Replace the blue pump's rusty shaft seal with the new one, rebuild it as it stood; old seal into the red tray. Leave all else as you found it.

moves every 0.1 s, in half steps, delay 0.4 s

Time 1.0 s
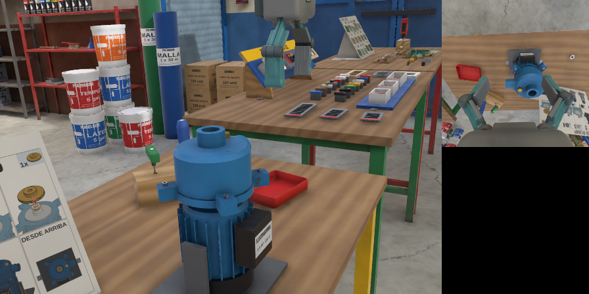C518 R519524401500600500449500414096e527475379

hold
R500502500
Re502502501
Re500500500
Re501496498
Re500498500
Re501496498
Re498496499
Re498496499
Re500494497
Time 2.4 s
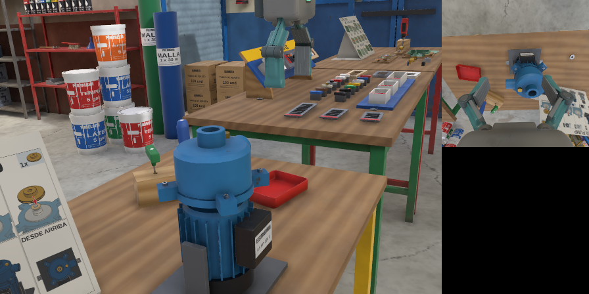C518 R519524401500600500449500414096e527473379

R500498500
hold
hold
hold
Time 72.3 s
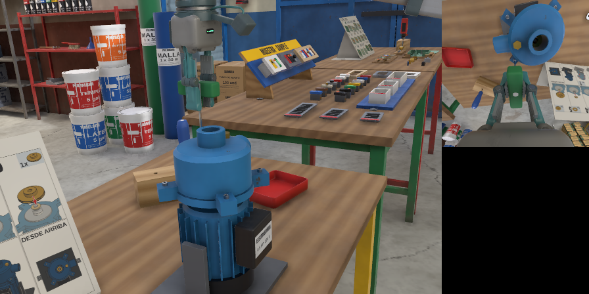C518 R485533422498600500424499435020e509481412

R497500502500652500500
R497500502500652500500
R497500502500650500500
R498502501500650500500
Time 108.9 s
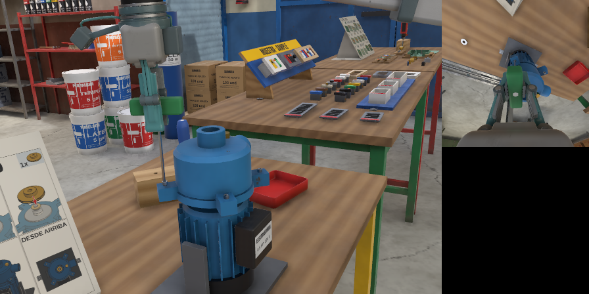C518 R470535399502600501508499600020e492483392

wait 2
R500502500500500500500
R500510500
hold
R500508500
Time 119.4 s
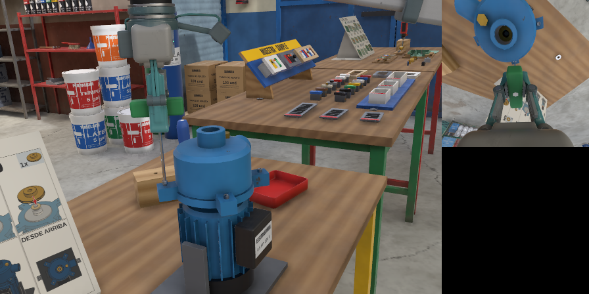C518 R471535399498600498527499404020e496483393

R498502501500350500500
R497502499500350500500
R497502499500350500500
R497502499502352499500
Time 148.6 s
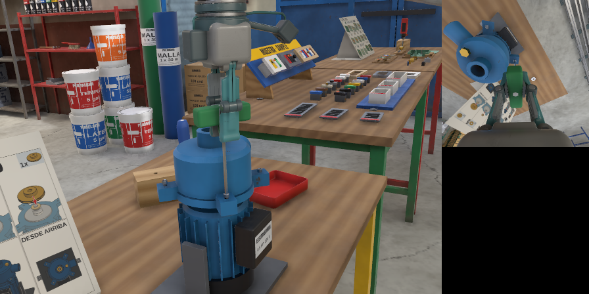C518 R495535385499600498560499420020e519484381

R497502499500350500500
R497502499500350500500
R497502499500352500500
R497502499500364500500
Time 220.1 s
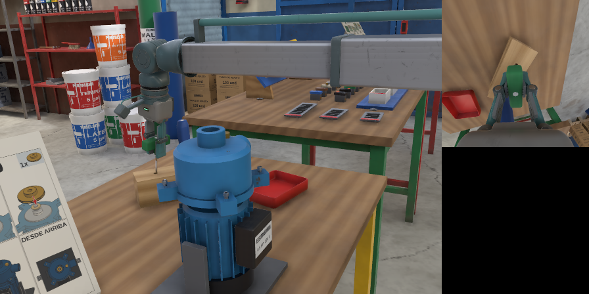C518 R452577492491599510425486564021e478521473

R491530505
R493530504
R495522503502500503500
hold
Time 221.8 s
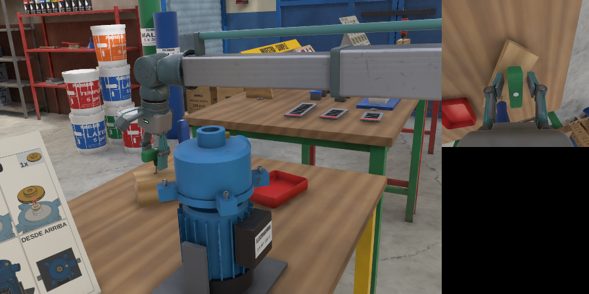C518 R450584493488599512425483564046e478528472

R501406497
R503398489500494500500
R511400475501486497496
R528414444501468495500
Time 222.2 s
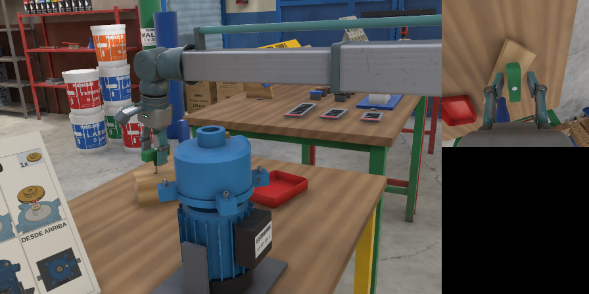C518 R450578493487598513425482564046e478522472

R542432415503450489493
R551446393503438489500
R555452384502434487497
R555454381502434487500
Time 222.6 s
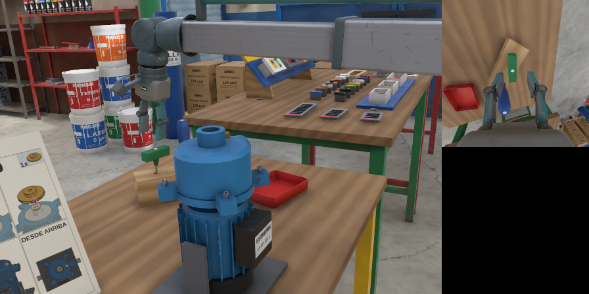C518 R452561489487598512420483558043e480506469

R555456381500432488497
R555456381500432488500
R556454383500432488497
R556454383499432491500
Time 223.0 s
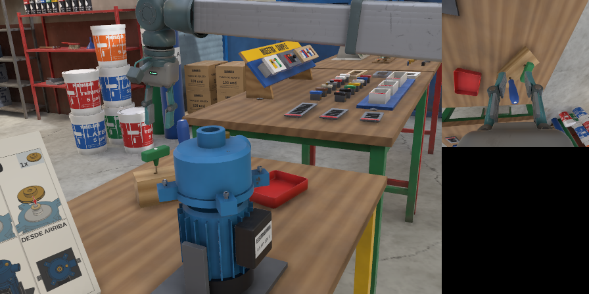C518 R461552471490599510404488524036e488498453

R556456383499432491496
R556454383498432492500
R555454381497432490497
R558454382497432490500
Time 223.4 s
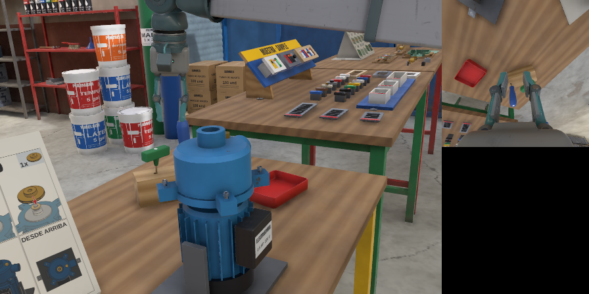C518 R470544450493600507401494484030e496491435

R555454381498432492497
R556456386496434493500
R552458391496438493500
R544466409497448495500
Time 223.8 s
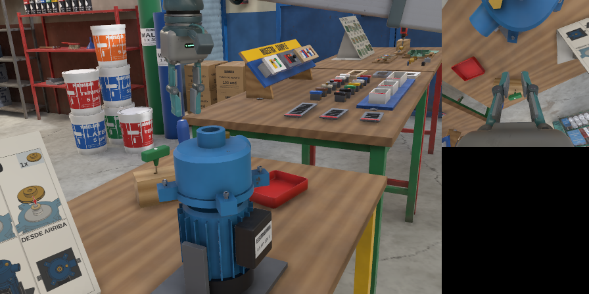C518 R480536430496600503415498447023e505484418

R534476431497460495500
R519484461498476497500
R508492482
hold
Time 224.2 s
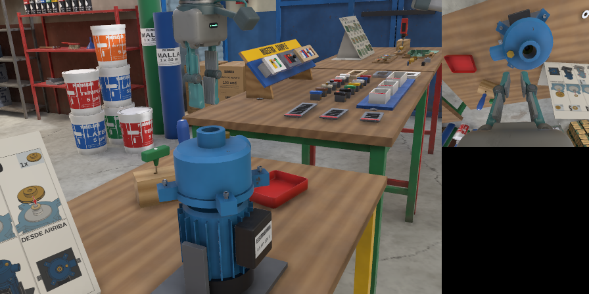C518 R489529412499600501440500420020e512478403

hold
hold
R500520500
R500538500
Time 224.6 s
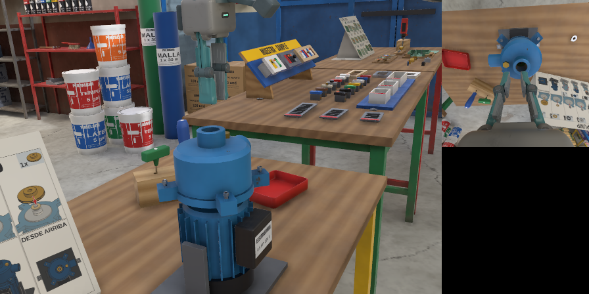C518 R491527406500600500449500414020e514476398

R500550500
R500550500
R500542500
R500536500
R500530500
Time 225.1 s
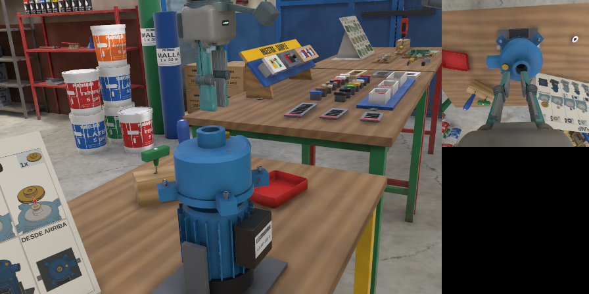C518 R491532406500600500449500414020e514481398

R500526500
R500520500
hold
hold
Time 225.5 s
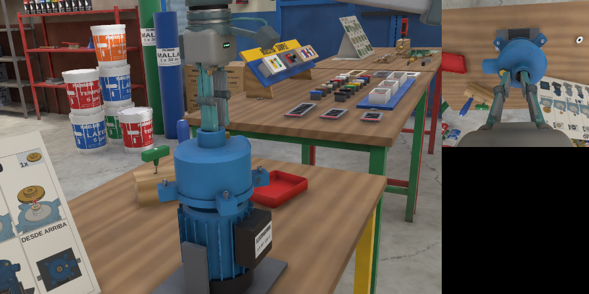C518 R491539407500600500449500414020e514487398

R500500500500500500480
hold
hold
hold
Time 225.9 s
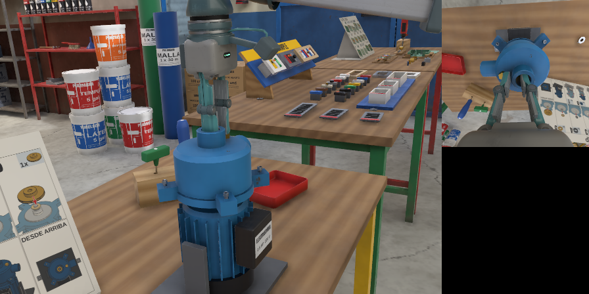C518 R491541407500600500449500414020e514489399

hold
hold
hold
hold
R500496500497500502500
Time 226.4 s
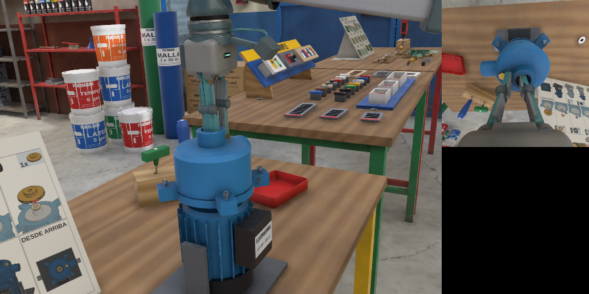C518 R491541407500600500449500414014e514489398

R500490500495500503500
R500482500
R500476500
R502474499
hold
R502478499
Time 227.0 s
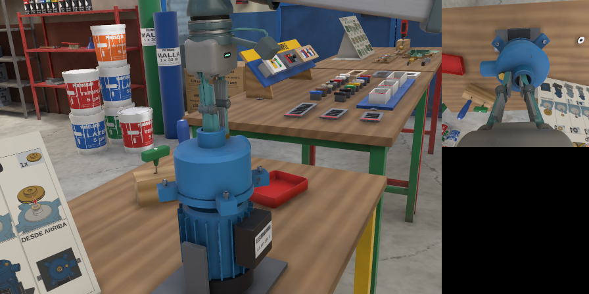C518 R491541407500600499449499414014e515488399

hold
hold
hold
R500490500
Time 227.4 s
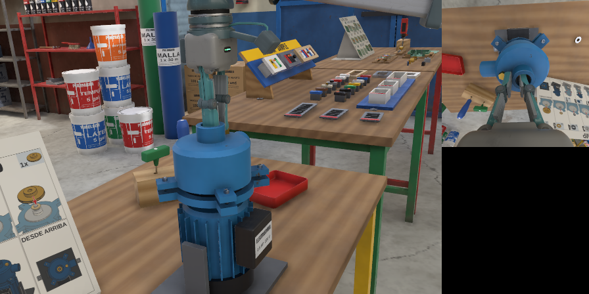C518 R491539407499600498449498414014e515486399

hold
hold
R502488499
hold
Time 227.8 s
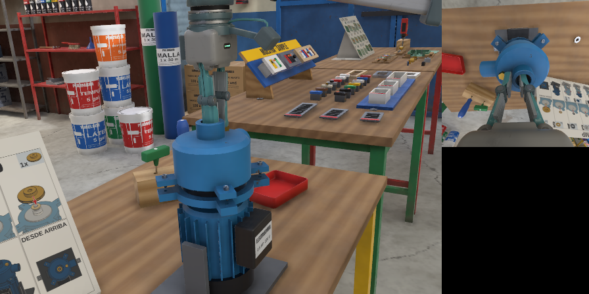C518 R491538407499600498449498414014e515486399

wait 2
R502490499498500501500
hold
R502480499
R502462499
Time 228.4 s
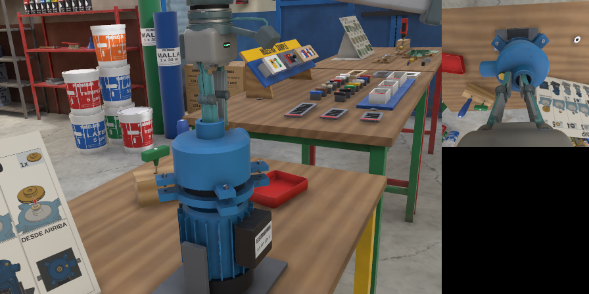C518 R491538407499600498449498414014e515485399

R502436499
R502414499
R494408513
R478416538
R459440568
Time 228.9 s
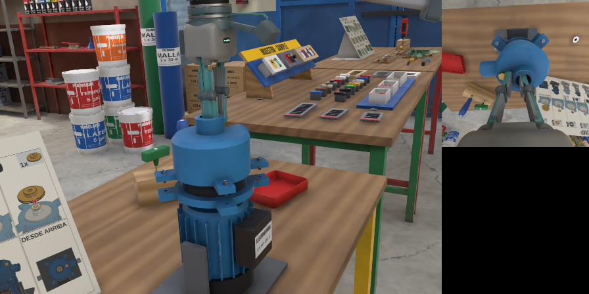C518 R491533407499600498449498414014e515482400

R444466594
R436488608
R434498613
R434506613
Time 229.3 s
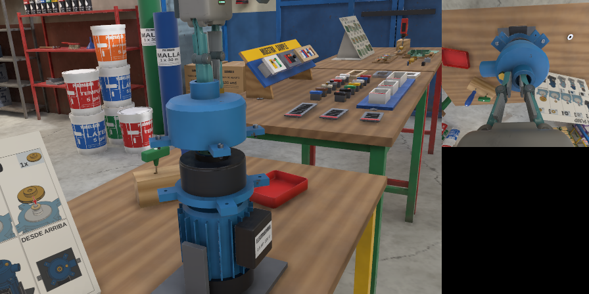C518 R488521412499600498449497414014e511471405

R437520609
R443546596501500502500
R453574581
R462594562
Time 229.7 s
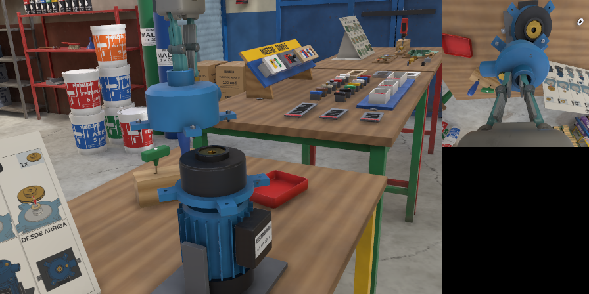C518 R477521430499600497449497414014e500470422

R473608549
R478614538
R483618531
R485620525
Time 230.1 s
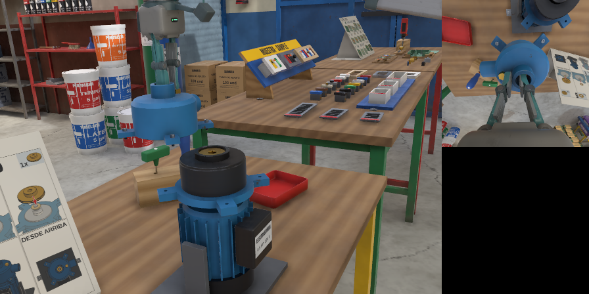C518 R467533445499600498449498414014e490481435

R488620523
R489614520
R491602519
R493584516
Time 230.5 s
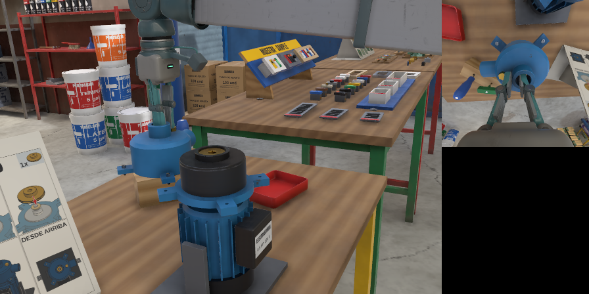C518 R464555452499600498449498414014e487500441

R495562512
R498536508
R499514503
hold
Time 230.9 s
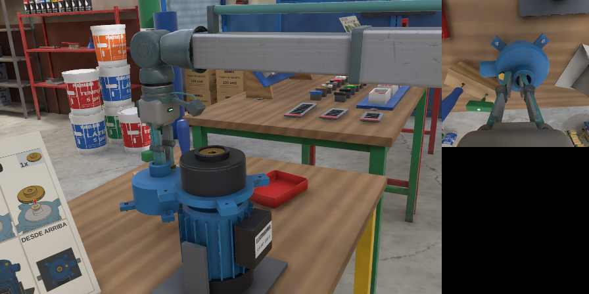C518 R462575455499600498449498414014e485518444

hold
hold
hold
hold
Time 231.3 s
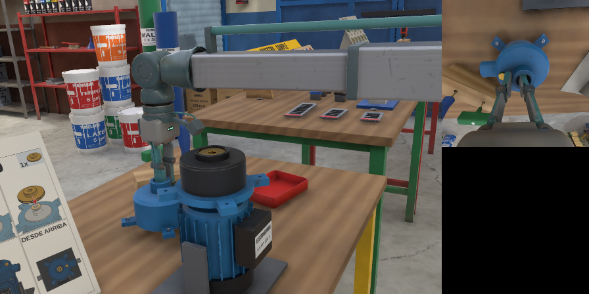C518 R461581456499600498449498414014e484524445

hold
R502488499
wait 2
R502508499
R502526499
R502534499
R502528499
R502512499
R502508499500500500510
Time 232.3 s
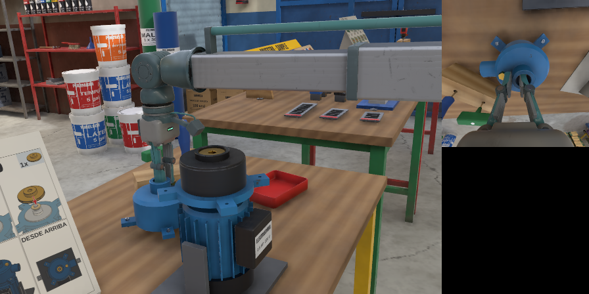C518 R461583456499600498449498414014e484526445

R500500500500500500505
hold
hold
hold
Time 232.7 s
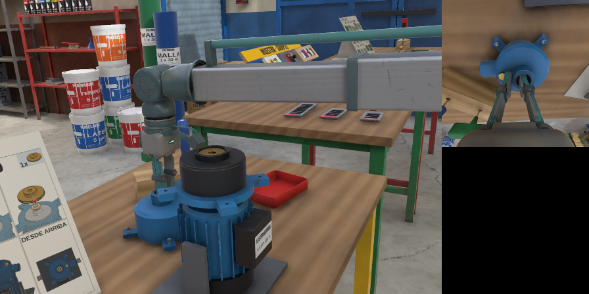C518 R461589456499600498449498414014e484530445

hold
hold
hold
R500502500
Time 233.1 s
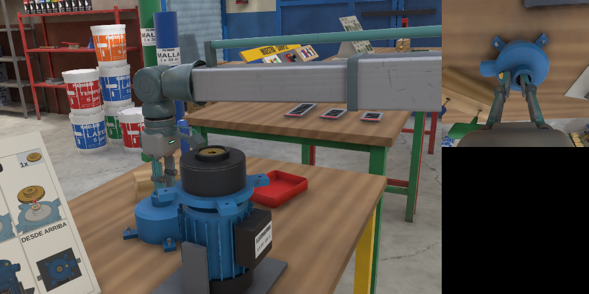C518 R461588456499600498449498414019e484530445

R500504500
hold
hold
hold
R498478501
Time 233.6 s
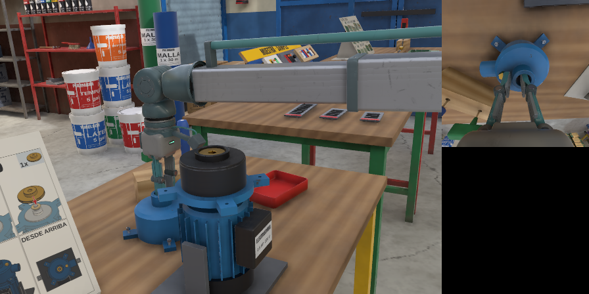C518 R461589456499600498449498414019e484531445

R500454500500500500503
R507426489
R515410475500500500510
R525402455
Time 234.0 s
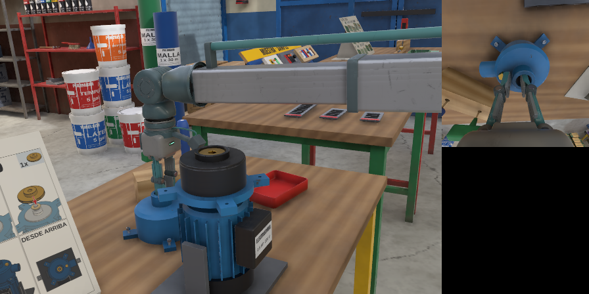C518 R461588456499600498449498414019e484530445

R533400439502500499508
R539402428
R540402423502500499508
R539402424
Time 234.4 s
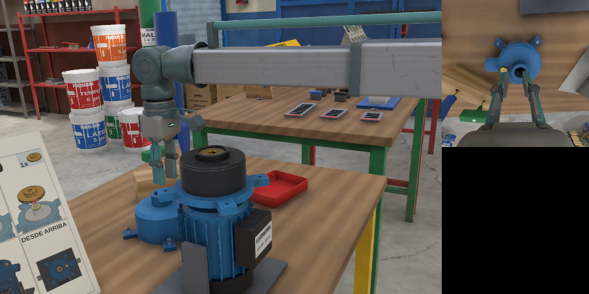C518 R463574453499600498449498414029e486518442

R541404425499500498509
R543410419
R548422412500500500509
R553440404
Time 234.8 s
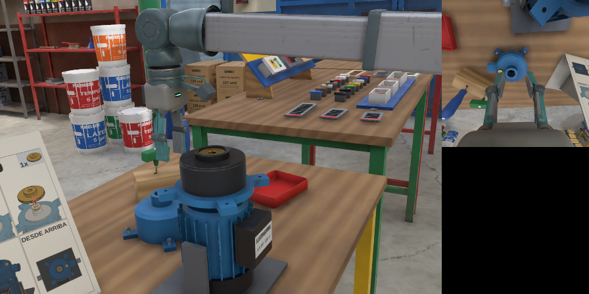C518 R470558440499600499449499414042e493503430

R557458396502500499508
R558474394
R556484398499500498505
R544488414
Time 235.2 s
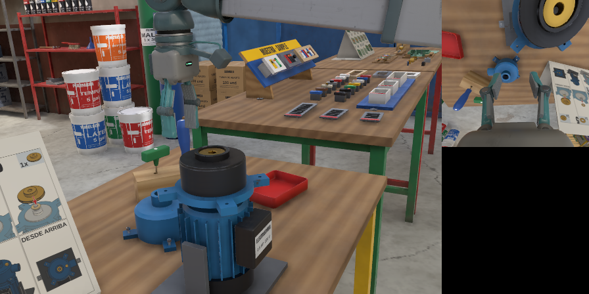C518 R477544426499600500449499414056e501490416

R534492436
R521498460
R510500482500500500500
hold
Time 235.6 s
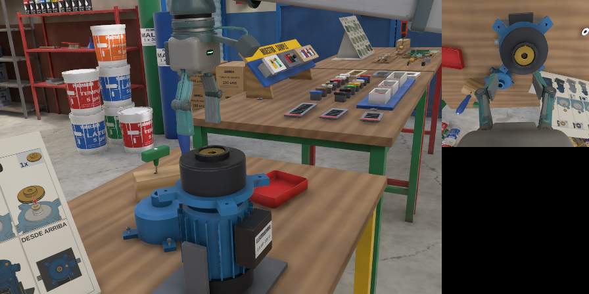C518 R487540408500600500449500414066e510487400

hold
hold
R500516500
R500530500
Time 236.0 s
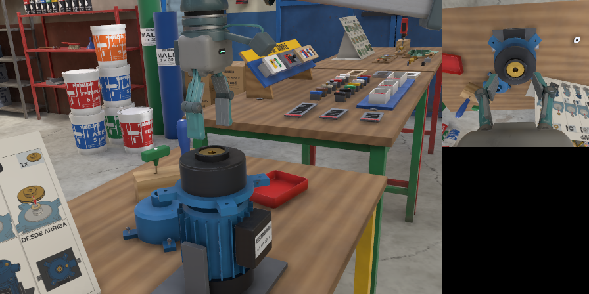C518 R489539403500600500449500414066e513487396

R500538500
R500536500
R500530500
R500524500
R500516500
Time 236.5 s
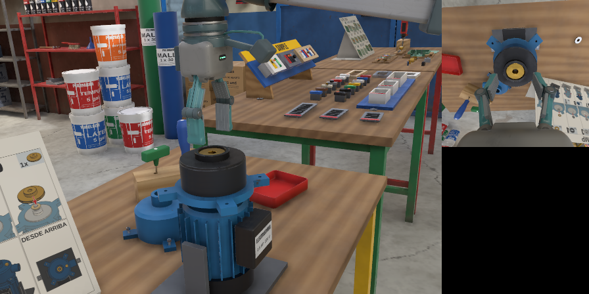C518 R489543403500600500449500414066e513491396

hold
hold
R500500500500500500460
R500500500500500500460
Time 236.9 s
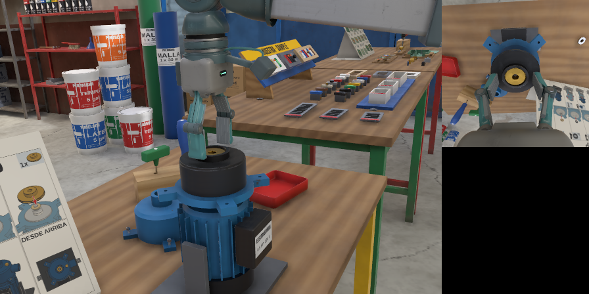C518 R489548403500600500449500414067e513494396

R500500500500500500460
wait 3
R500500500500500500460
R500500500500500500460
R500500500500500500490
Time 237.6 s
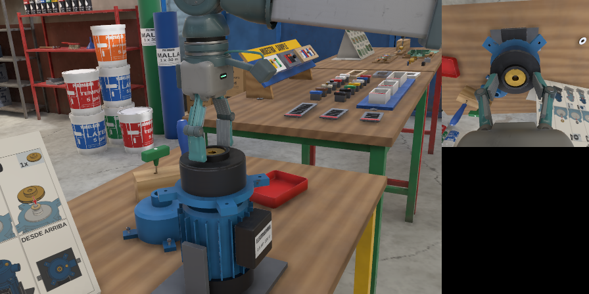C518 R489548403500600500449500414063e513495396

R500500500500500500490
R500500500500500500490
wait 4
R500478500
R500454500
R500426500
R504412502
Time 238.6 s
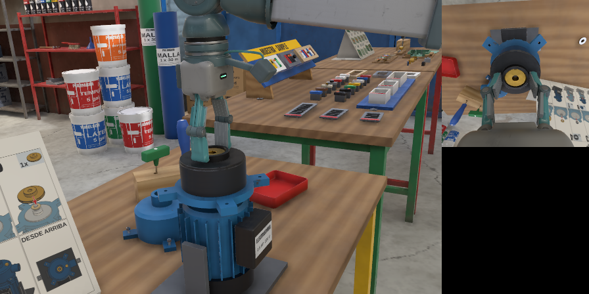C518 R489548403500600500449500414053e513495396

R522416517
R545434536
R571462558
R587490572
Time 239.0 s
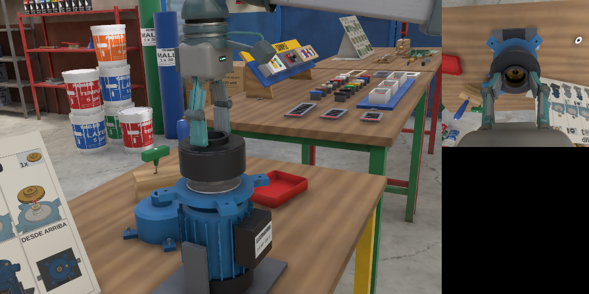C518 R490538403500600500449500414053e513486396

R594518577
R592542573
R580570564
R568592555
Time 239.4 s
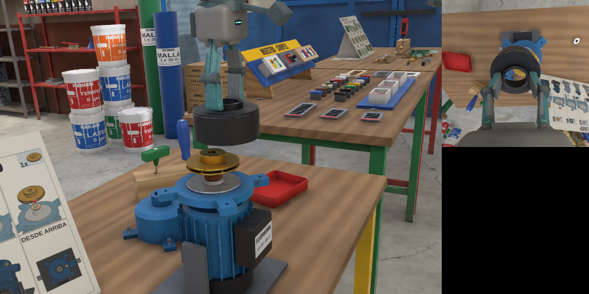C518 R499530412499600500449499414053e522479403

R555606546
R549614540
R544616535
R541618534
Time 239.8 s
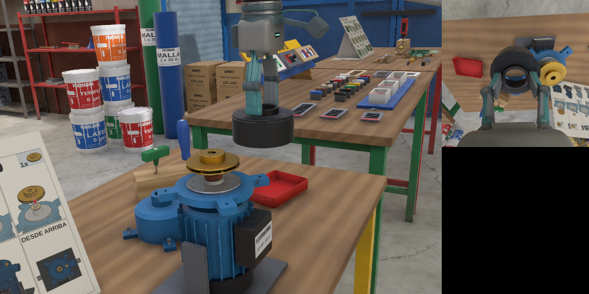C518 R514540423499600499449499414053e536488413

R540620532
R539620530
R535618528
R529612522
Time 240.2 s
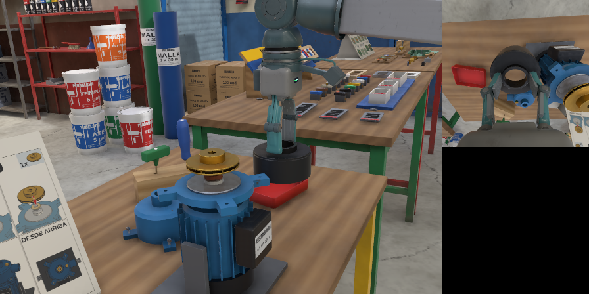C518 R521560430500600499449499414053e543506418

R522594517
R513570511
R508542505
hold
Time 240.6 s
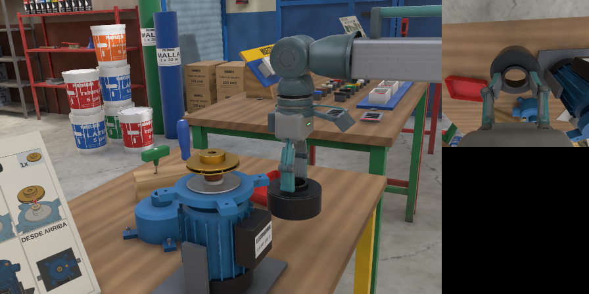C518 R527581435500600500449499414053e549523422

hold
hold
hold
R500512500
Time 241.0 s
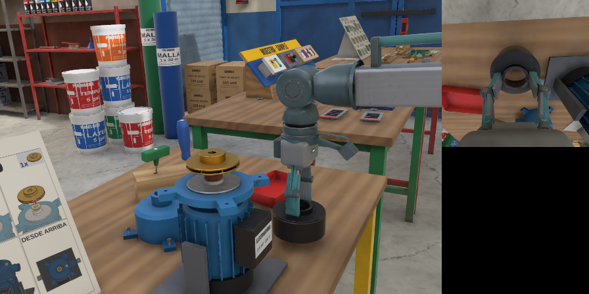C518 R529590436500600500449500414053e550531423

R500524500
R500530500
R500526500
R500518500
R500510500500500500513
